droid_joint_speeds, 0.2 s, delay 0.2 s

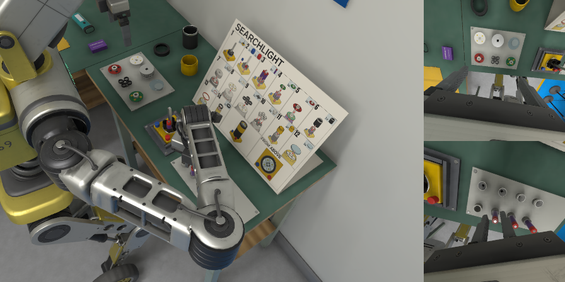R joints 92 61 -103 132 -97 81 -144, 318 -208 57, 0 0 -100, 59 -80 0, 26. L joints 114 63 -90 133 -67 98 -108, 295 215 216, 0 0 -100, 0 -100 0, 110. Torso joints 358. Base. Camera 89 -610 860, 32 46 -83, 87 -49 6

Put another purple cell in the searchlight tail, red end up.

[-0.01, 0.00, 0.00, 0.00, -0.01, -0.01, 0.00, 0.77, 0.00, 0.00, 0.00, 0.00, 0.00, 0.00, 0.00, 0.00, 0.000, 0.000, 0.000, 0.00]
